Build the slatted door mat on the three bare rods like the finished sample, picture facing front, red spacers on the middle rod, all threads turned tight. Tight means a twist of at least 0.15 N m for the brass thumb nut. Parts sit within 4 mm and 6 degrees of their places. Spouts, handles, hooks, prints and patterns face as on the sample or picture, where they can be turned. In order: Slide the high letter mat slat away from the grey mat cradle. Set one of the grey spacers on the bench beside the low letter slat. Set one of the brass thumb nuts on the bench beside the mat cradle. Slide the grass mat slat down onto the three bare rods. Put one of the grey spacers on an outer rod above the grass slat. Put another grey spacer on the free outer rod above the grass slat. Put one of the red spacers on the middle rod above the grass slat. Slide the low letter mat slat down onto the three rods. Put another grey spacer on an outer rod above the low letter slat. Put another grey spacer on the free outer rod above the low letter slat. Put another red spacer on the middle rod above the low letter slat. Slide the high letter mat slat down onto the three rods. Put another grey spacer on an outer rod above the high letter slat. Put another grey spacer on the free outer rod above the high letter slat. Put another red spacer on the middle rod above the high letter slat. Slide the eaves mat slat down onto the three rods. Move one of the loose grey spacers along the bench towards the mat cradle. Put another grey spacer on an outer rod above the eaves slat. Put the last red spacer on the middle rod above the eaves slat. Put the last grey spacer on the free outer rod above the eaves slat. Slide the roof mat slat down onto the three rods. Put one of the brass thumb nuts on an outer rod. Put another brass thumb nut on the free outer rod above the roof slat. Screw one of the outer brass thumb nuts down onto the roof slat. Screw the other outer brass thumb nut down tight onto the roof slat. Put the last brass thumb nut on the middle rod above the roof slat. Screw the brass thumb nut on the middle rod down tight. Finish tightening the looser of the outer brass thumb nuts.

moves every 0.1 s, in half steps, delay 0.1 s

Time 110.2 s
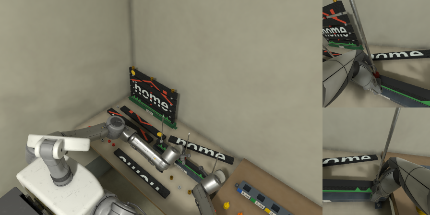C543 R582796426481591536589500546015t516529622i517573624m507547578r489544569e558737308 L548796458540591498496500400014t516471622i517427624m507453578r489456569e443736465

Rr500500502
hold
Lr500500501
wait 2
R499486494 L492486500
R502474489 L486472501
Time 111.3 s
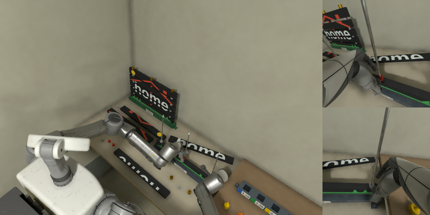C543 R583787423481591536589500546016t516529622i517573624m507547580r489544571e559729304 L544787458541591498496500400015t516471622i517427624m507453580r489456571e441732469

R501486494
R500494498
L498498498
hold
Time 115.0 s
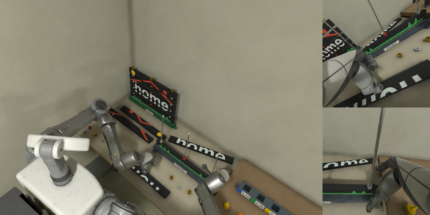C543 R584786422481591536589500546104t509490633i526612635m507613635r489544571e559727304 L491798440503600499435501424056t513484634i525412636m506411635r489411631e419724488

L477504491501508506500
hold
hold
hold
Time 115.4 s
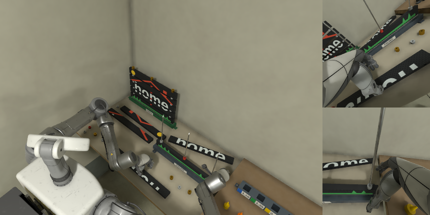C543 R584786422481591536589500546104t509490633i526612635m507613635r489544571e559728304 L488799439500600500432500426059t513486634i525411636m506411636r489411631e418724488

hold
L498508500
L498518500
L498530498
L498538498
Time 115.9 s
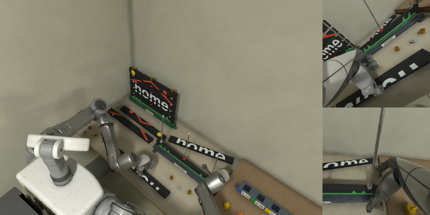C543 R584786422481591536589500546104t509490633i526612635m507613635r489544571e559728304 L488802439500600500432500426059t513486634i525411636m506411636r489411631e418727487

L496540499e503524493
L496538501
L498528500
L498522498t500498500i500501500m500502500r500502500
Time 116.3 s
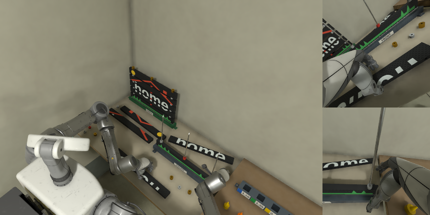C543 R584786422481591536589500546104t509490633i526612635m507613635r489544571e559728304 L488810439500600500432500426059t513486634i525411636m506411636r489411631e418732486

L498512498t501495501i500505500m500505500r500505500
L498506500m500505500r500505500
Lt501496500i500505500m500505500r500505500
Lt501496500i500506500m500505500r500505500
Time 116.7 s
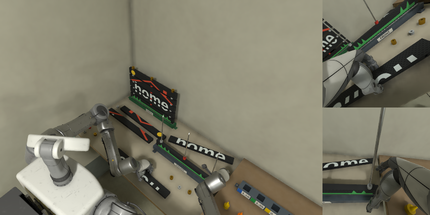C543 R584786422481591536589500546104t509490633i526612635m507613635r489544571e559728304 L488812439500600500432500426050t513482635i525416636m506416636r489416631e418734486

L498500498t500500499m500505500r500505500
Lt500501500i500506500m500505500r500505500
Li500501500m500506500r500505500
Lt500498500i500501500m500501500r500506500
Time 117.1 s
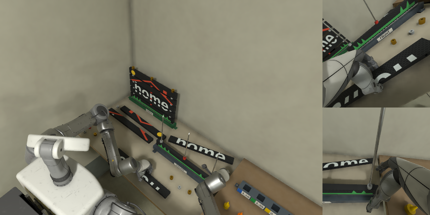C543 R584786422481591536589500546104t509490633i526612635m507613635r489544571e559728304 L488813439500600500432500426044t513482634i525422636m506422636r489422631e418734486

Lt501483497i499508498m500502499
Lt503469493i499516496m500505498r500504499
Lt504462488i498520494m500510496r500507498
Lt503464489
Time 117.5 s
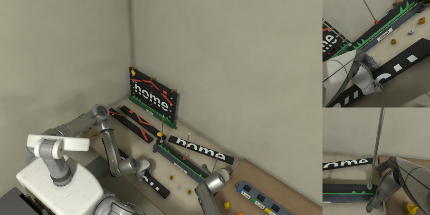C543 R584786422481591536589500546104t509490633i526612635m507613635r489544571e559728304 L488813439500600500432500426040t514480634i524424635m507423635r489423632e418734486

Lt504463489i498521494m500512497
Lt503463489
Lt503463489
L496496501t503463488
L496492501t503462488
L498484498t503462488
L498470498t503462488
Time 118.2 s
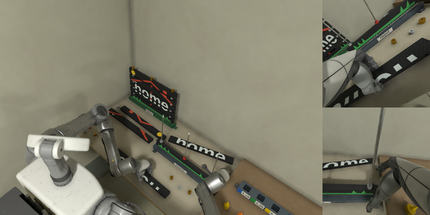C543 R584786422481591536589500546104t509490633i526612635m507613635r489544571e559728304 L488812439500600500432500426040t514480634i524424635m507423635r489423632e418733486

L498456500500502500500t503462488m499511496e505464505
L498444502503506505500t503462488
L498438502507510511500t503462488
L501438504510518518500t503462488
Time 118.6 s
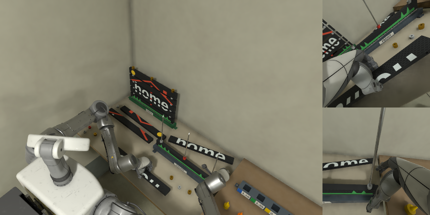C543 R584786422481591536589500546104t509490633i526612635m507613635r489544571e559728303 L488803439498600501430499428040t514480634i524424635m506423635r489423632e419724487

L501438506512526524500t503462488
L501440506514530527500t503462488e526410490
L500440508517532531500t503462488e529410483
L500440508517534531500t503462488e526412480
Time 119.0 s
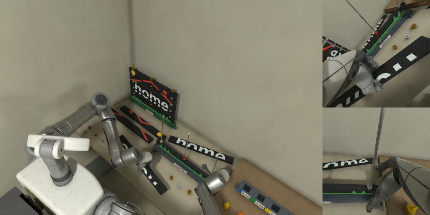C543 R584786422481591536589500546104t509490633i526612635m507613635r489544571e559728303 L488789441479597514417491444040t514480634i524424635m506423635r489424632e424707486

L499442506515534531500t503462488e522418479
L499442506515534531500t503462488e521420475
L499444506517532531500t502462488
L500442508517532531500t502462488
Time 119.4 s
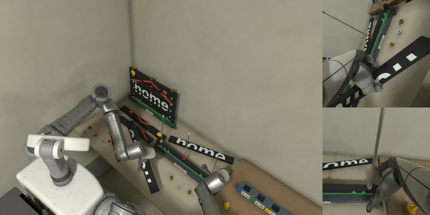C543 R584786422481591536589500546104t509490633i526612635m507613635r489544571e559728303 L487778444464588532410476464040t514480634i524424635m506423635r489424632e428690481

L497442507515532531500t502462488
L497442507515534529500t502462488
L497444507517534529500t502462488
L497444507517534531500t502462488
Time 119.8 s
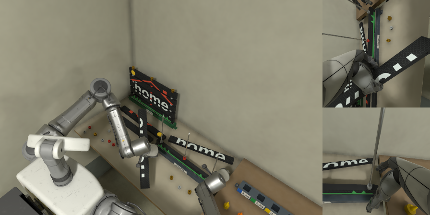C543 R584786422481591536589500546104t509490633i526612635m507613635r489544571e559728304 L487767446457576549410461481040t514480634i524424635m506423635r489423632e430678475

L495444507517532531500t502462488
L495446507517532531500t502462488
L495446507517534529500t502462488
L494446508517534529500t502462488
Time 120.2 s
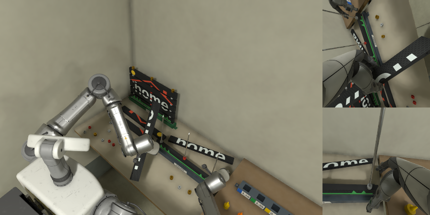C543 R584786422481591536589500546104t509490633i526612635m507613635r489544571e559728304 L487755448456559567418443496040t514480634i524424635m506423635r489423632e432669469

L494444508517532531500t502462488e503458470
L494444508517532531500t502462488e505460468
L494444508517532531500t502462488e500462473
L492444508517534529500t501463488e497466476
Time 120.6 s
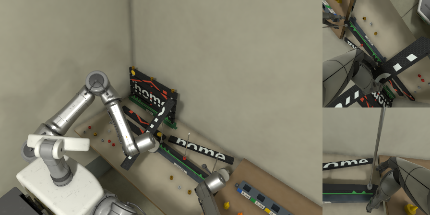C543 R584786422481591536589500546104t509490633i526612635m507613635r489544571e559727304 L486744451463541584433426506040t514480634i524424635m506423635r489423632e432660463

L492446508515534529500t501463488
L492444510517532529500t501463488
L490444510517532531500t501463488m500511496
L490446509517532531500t501463488
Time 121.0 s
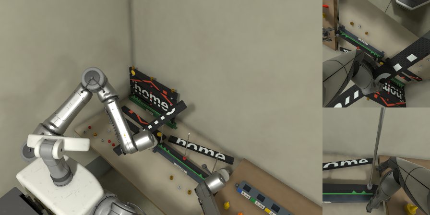C543 R584786422481591536589500546104t509490633i526612635m507613635r489544571e559728304 L486730454480522596456411511040t514480634i524424635m506423635r489423632e429653460

L490446509517532529500t501463488
L490444510517532529500t501463488
L491444512517532529500t501463488
L492446512517532529500t501463488
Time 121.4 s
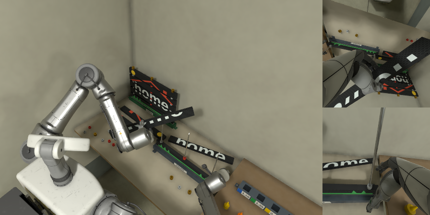C543 R584786422481591536589500546104t509490633i526612635m507613635r489544571e559728304 L485720456498510600476403509040t514480634i525424635m506423635r489423632e425646457

L496448511514534527500t501463488
L512460508514534524500t501463488
L530478503512534518500t501463488
L557500499509534510500t501463488
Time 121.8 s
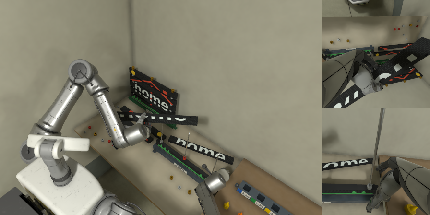C543 R584786422481591536589500546104t509490633i526612635m507613635r489544571e559728304 L488710458522501598497400502040t514480634i525424635m506423635r489423632e421643457

L581518496503536503500t501463488e530528505
L593528495500536500500t500463488e536538506
L597532494500536500500t500463488e537544510
L597532494500536498500t500463488e538550514
